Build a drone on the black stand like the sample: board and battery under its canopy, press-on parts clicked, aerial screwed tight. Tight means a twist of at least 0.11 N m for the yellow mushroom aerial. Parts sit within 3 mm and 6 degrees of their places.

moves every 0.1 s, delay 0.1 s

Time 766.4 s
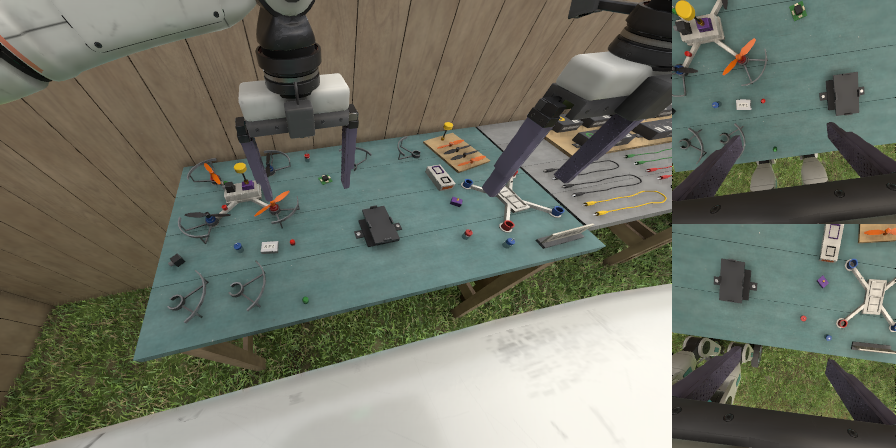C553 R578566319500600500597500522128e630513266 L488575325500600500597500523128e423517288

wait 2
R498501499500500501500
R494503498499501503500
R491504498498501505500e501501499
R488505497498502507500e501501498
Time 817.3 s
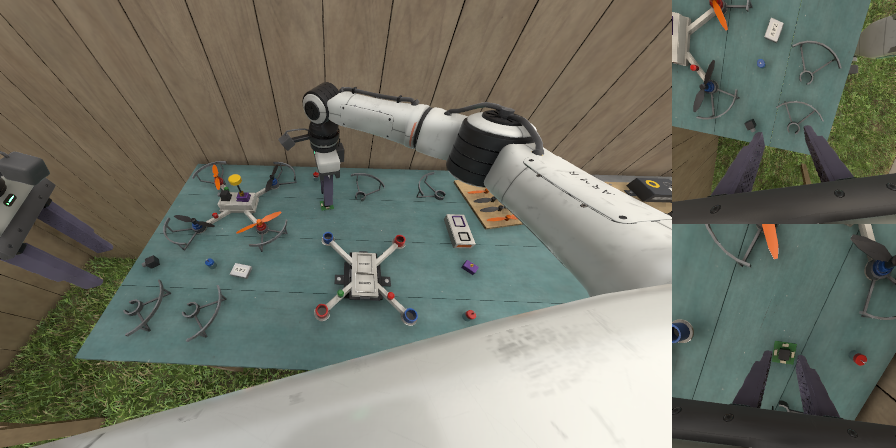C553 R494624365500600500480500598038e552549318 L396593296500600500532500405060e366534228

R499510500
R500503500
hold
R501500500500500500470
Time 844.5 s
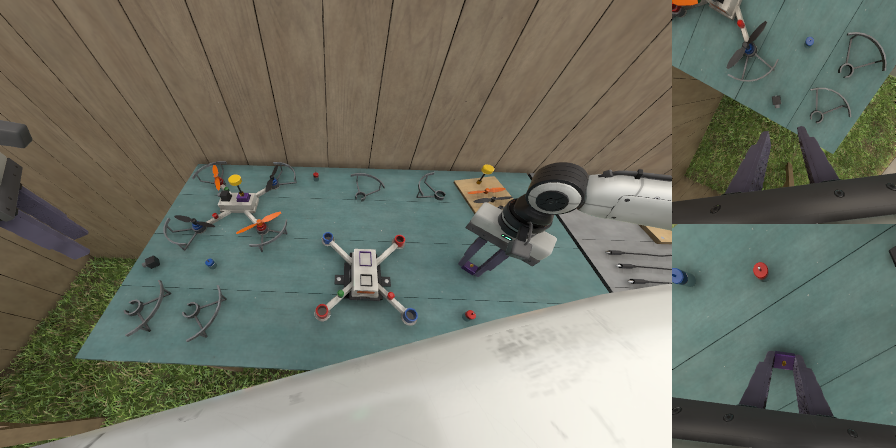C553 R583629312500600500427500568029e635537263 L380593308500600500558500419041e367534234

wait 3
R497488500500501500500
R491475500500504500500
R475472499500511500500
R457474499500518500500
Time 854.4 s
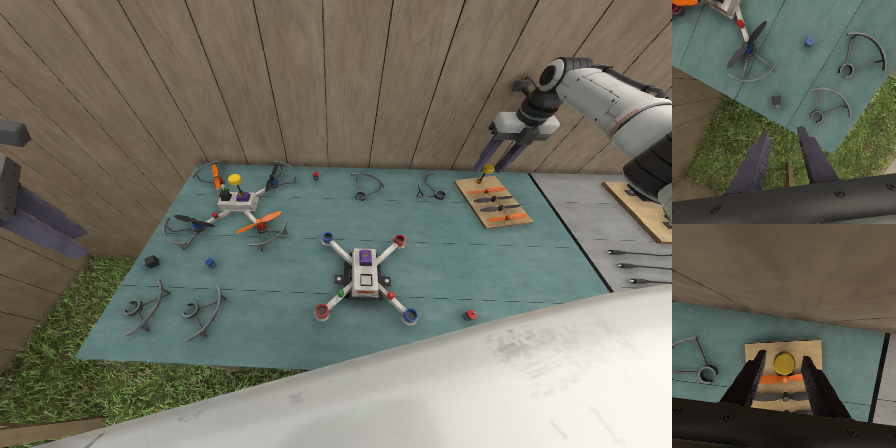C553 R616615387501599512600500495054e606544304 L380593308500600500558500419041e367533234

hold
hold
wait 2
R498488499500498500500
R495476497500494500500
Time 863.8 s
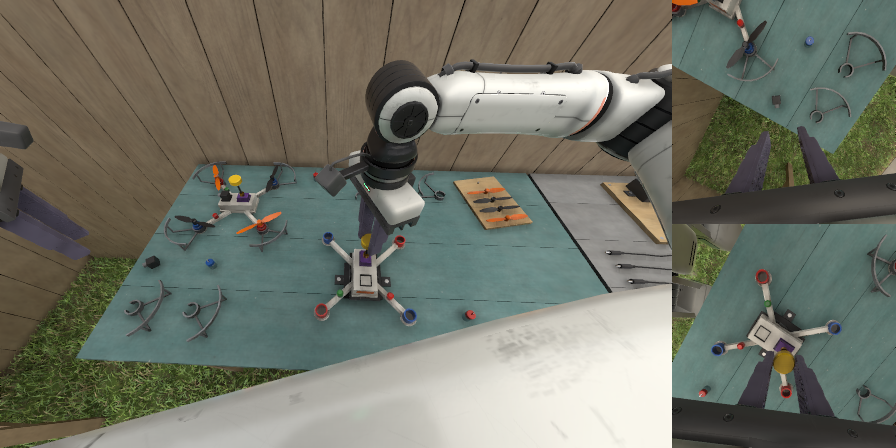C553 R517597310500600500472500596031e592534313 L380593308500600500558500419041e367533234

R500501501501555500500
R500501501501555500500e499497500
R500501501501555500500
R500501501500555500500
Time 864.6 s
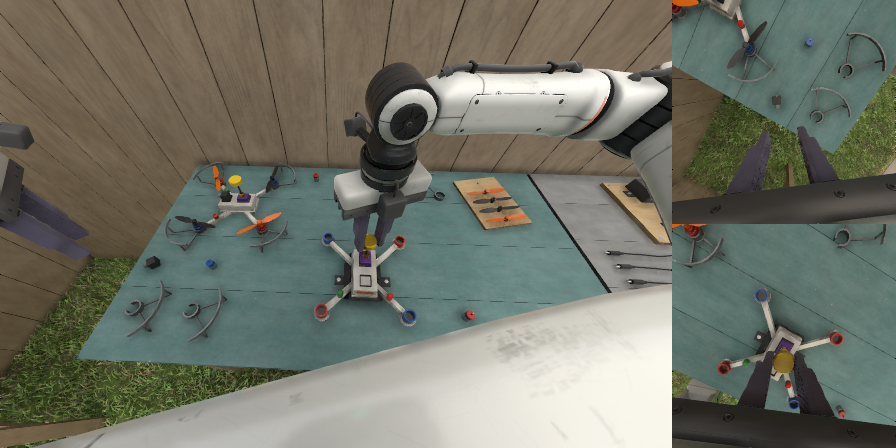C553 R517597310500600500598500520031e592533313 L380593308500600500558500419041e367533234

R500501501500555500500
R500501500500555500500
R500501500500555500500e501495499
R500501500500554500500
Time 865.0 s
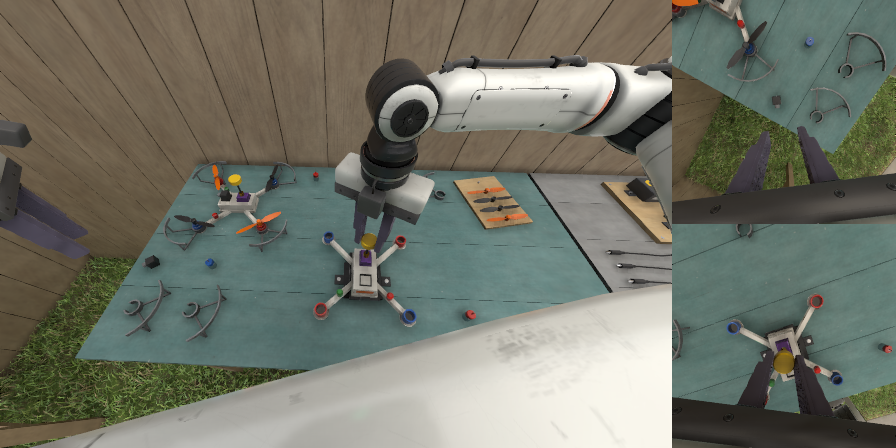C553 R516597310500600499581500441031e592532313 L380593308500600500558500419041e367533234

R500500500500551500500
R500500500500532500500
R500501500500511500510
hold
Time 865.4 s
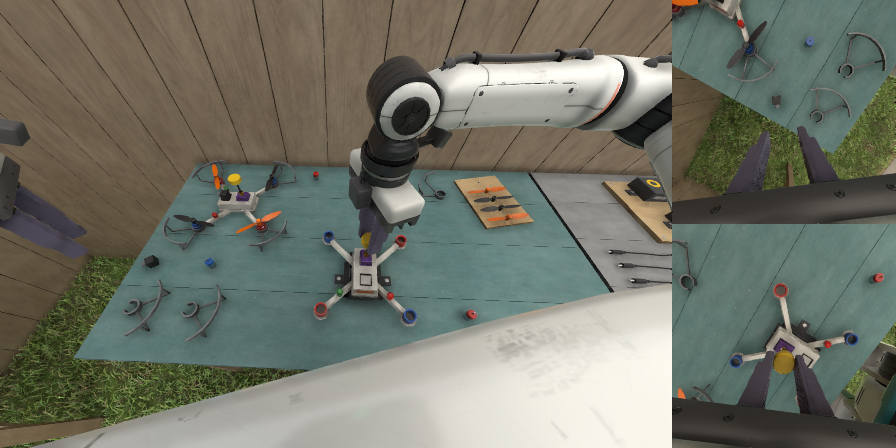C553 R517596310500600500534500406031e592530313 L380592308500600500558500419041e367533234

hold
hold
hold
R500500500
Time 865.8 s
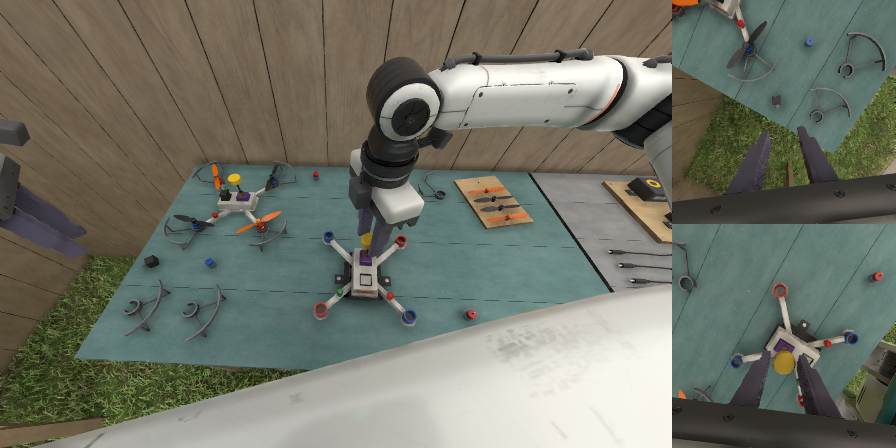C553 R517596310500600500534500406041e592530312 L380592308500600500558500419041e367533234

R500499500500496500500
R500499500500477500500
R500500500500457500500
R500500500500447500500
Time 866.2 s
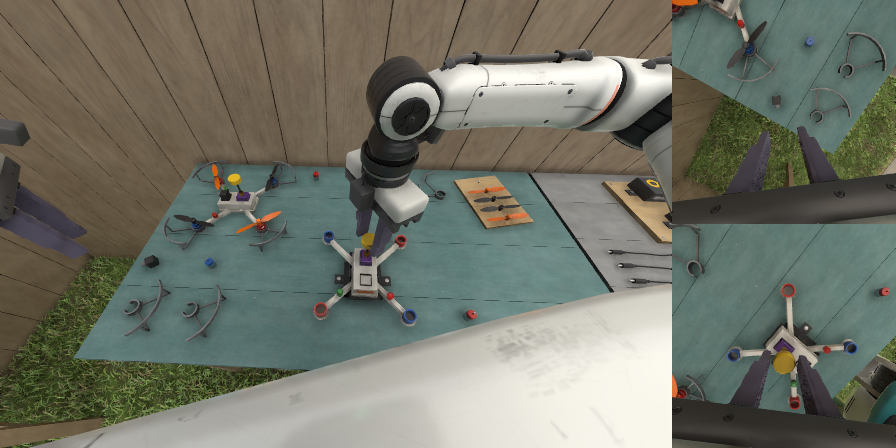C553 R517596310500600500555500417041e592530313 L380592308500600500558500419041e367533234

R500500500500445500500e500499500
R500500500500446500500
R500500500500446500500
R500500501500445500500
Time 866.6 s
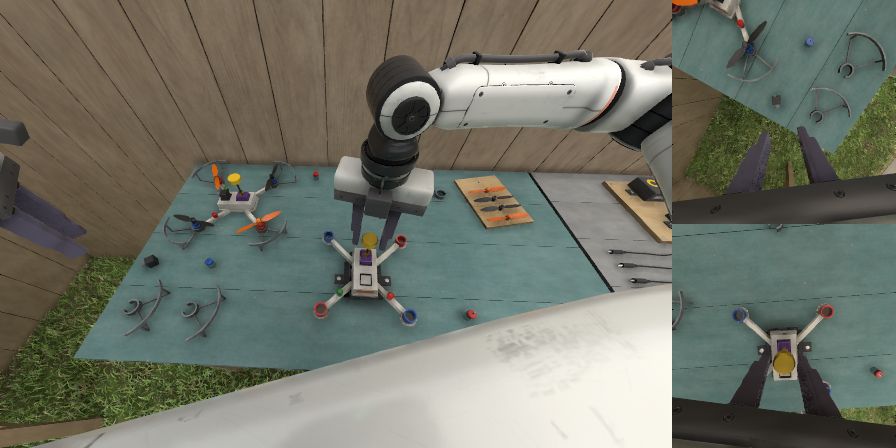C553 R517596310500600500599500484041e592531313 L380592308500600500558500419041e367533234

R500500501500445499500
R500500500500446499500e500499501
R500500500500446500500
R500500500500445500500
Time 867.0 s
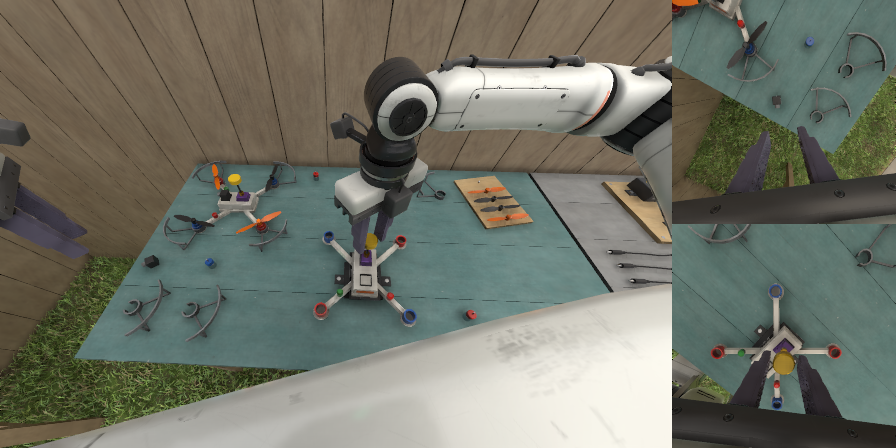C553 R517596310501600500579500562041e591532313 L380593308500600500558500419041e367534234

R500500500500445500500
R500500500500445500500
R500500500500446500500e500501500
R500500500500446500500
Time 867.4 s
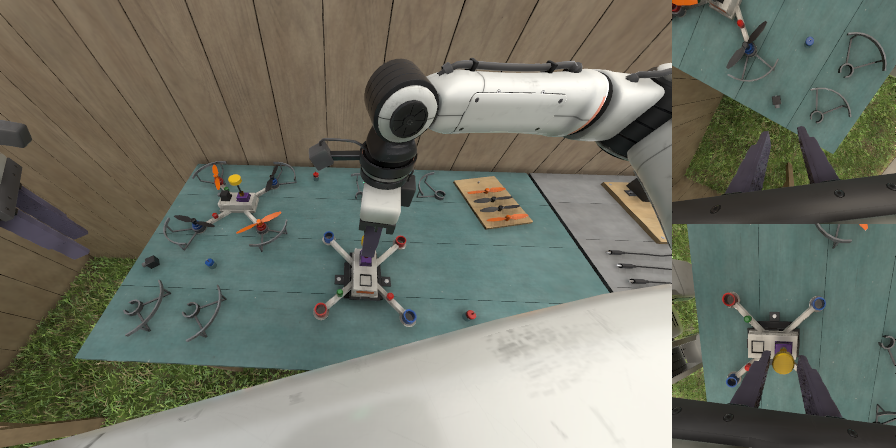C553 R517597310501600500507500600041e591534313 L380593308500600500558500419041e367534234

R500500500500445500500
R500500500500445500500
R500500500500446500500e502499499 Le500499500
R500500500500446500500
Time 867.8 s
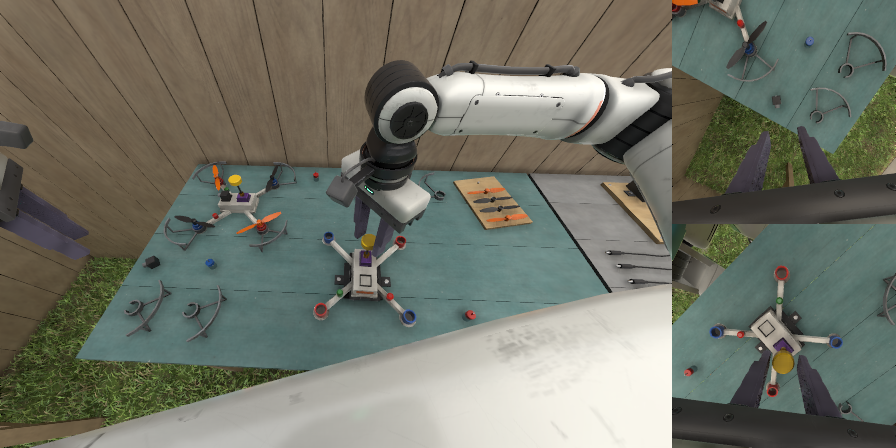C553 R517597310500600500432500573041e591535313 L380593308500600500558500419041e367534234

R500499500500445500500
R500499500500445501500
R500500500500446501500
R500500500500446500500e500498499
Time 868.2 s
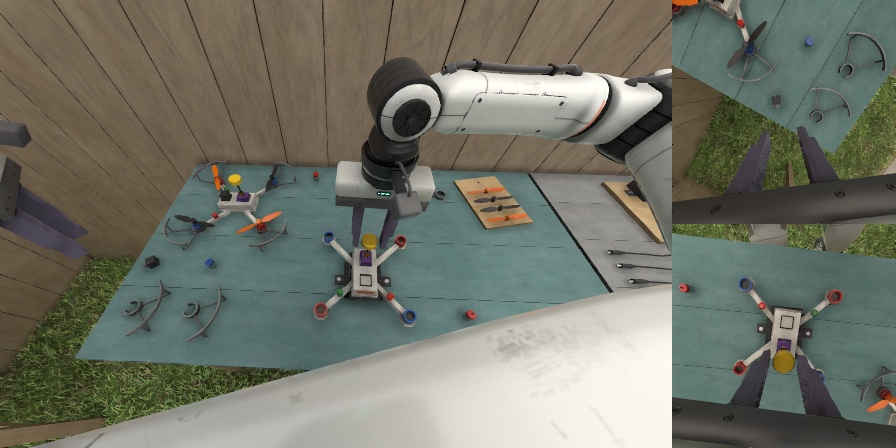C553 R517596310499600500400499499041e592535313 L380593308500600500558500419041e367533234

R500500500501445500500
R500500500500445500500
R500501500500445500500
R500500500500446500500
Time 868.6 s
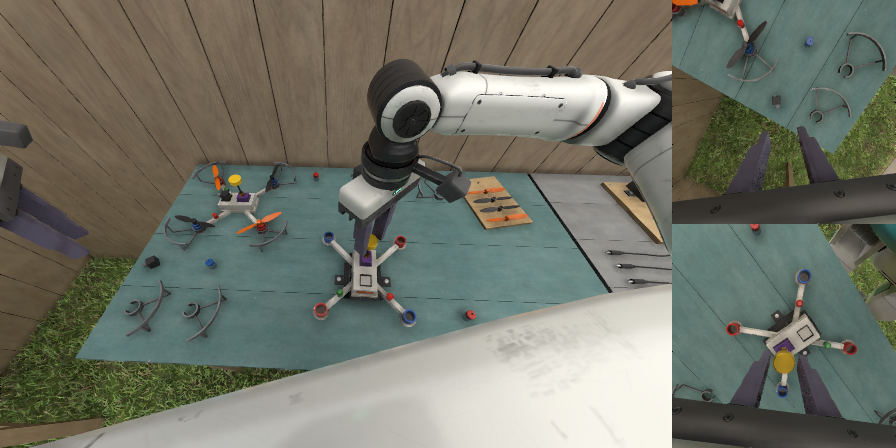C553 R517597310500600500433499426041e592536313 L380593308500600500558500419041e367533234

R500500500500450500487
R500500500500468500500
hold
hold
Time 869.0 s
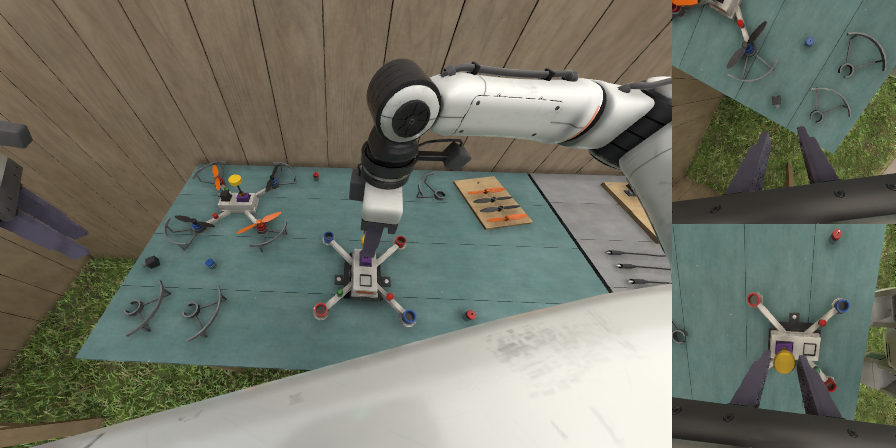C553 R517597310500600500486500401041e592537313 L380593308500600500558500419041e367533234

R500500500500500500500
hold
R500500500500500500495
hold
R500501500
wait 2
R500501500500523500500e501497500
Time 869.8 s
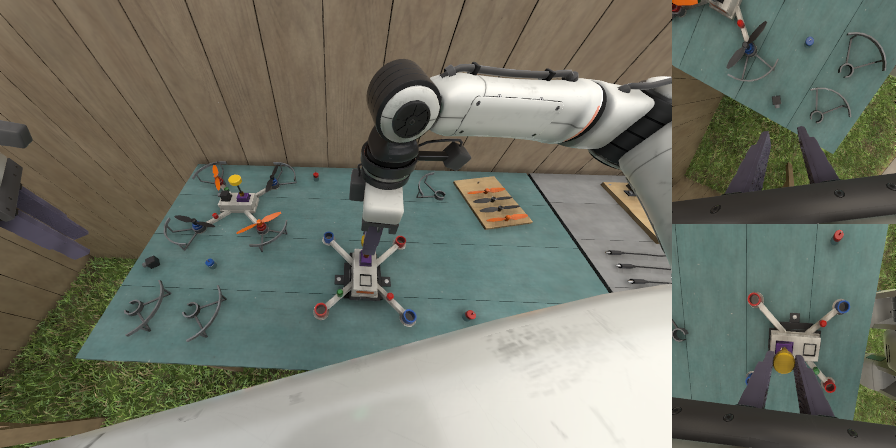C553 R517597310500600500486500401031e592537313 L380593308500600500558500419041e367533234

R500501500500546500500
R500501500500554500500
R500501500500555501500e501498500
R500501501500555501500
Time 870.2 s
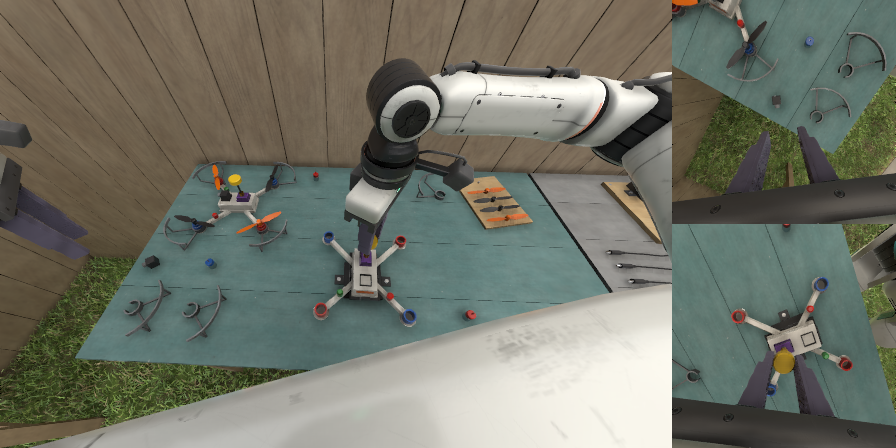C553 R517596310500600500437500423031e591536313 L380593308500600500558500419041e367533234

R499501501500555501500
R499501501500555500500
R499501500500554500500e499496500
R500501500500554501500
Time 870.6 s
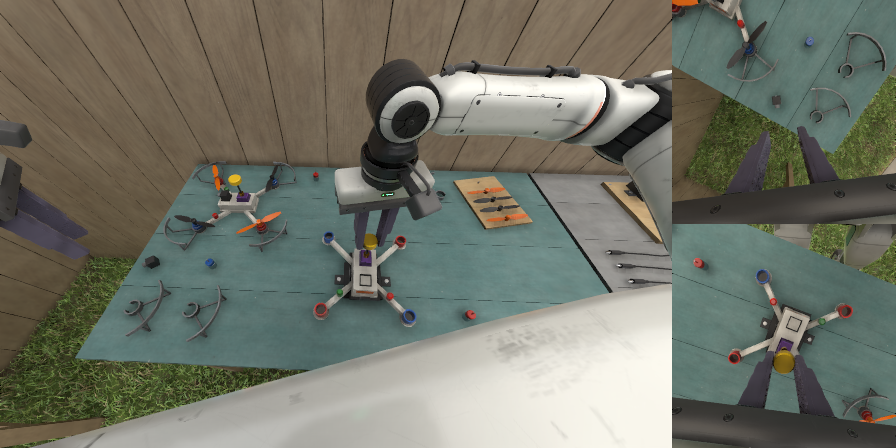C553 R517597310500600500400500495031e591536313 L380593308500600500558500419041e367533234

R500501501500555501500
R499501501500555501500
R499501501501555500500
R499501501501555500500e501497500
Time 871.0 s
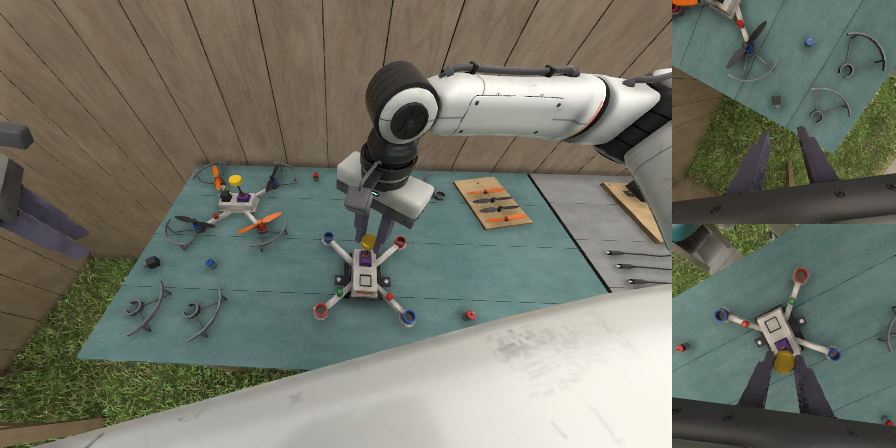C553 R517597310500600500428500570031e591535313 L380593308500600500558500419041e367533234

R500501501501555501500
R500501501501554501500
R500501501501554500500
R500501501501555500500e500497500
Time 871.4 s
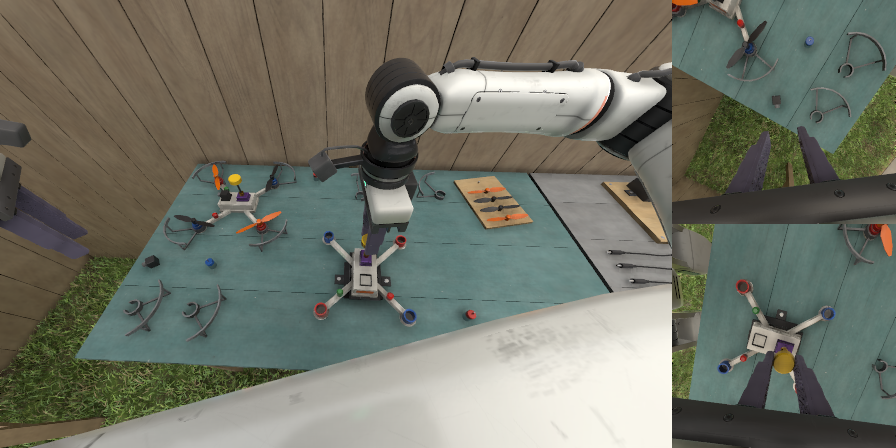C553 R517596310500600500502500600031e591534313 L380593308500600500558500419041e367533234

R500501501501555500500
R500501501501555500500
R500501501500555500500e499498500
R500501501500555500500 Le500502501
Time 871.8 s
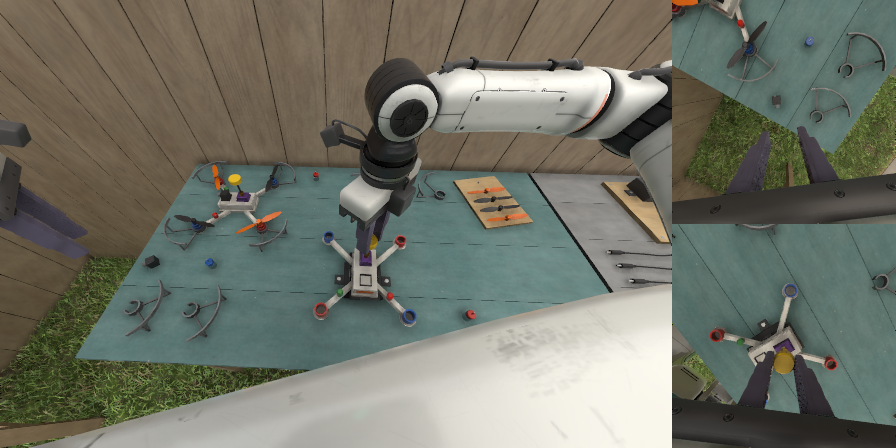C553 R517596310500600500575500566031e591533313 L380593308500600500558500419041e367533234

R500501501501555500500e501496499
R500501501501554500500 Le500503501
R500501501500554500500
R500501500500555500500
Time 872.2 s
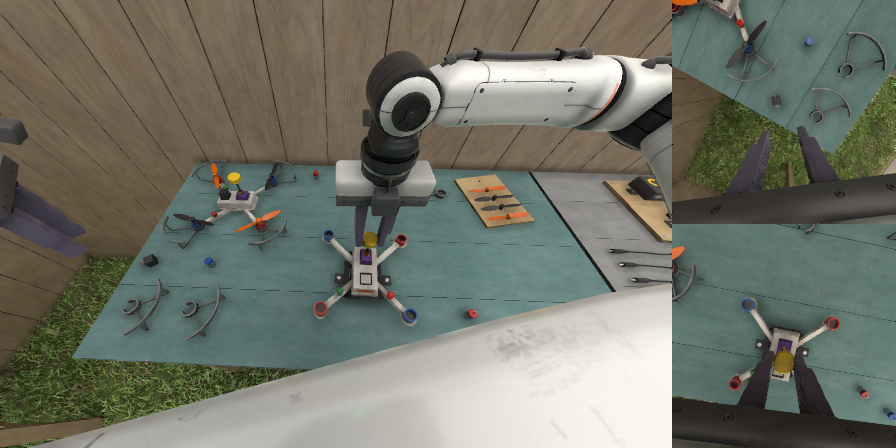C553 R517596310500600500599500489031e592530313 L380592308500600500558500419041e367533234

R500501500500555500500
R500501500500554500500
R500501500500551500500
R500501500500532500500
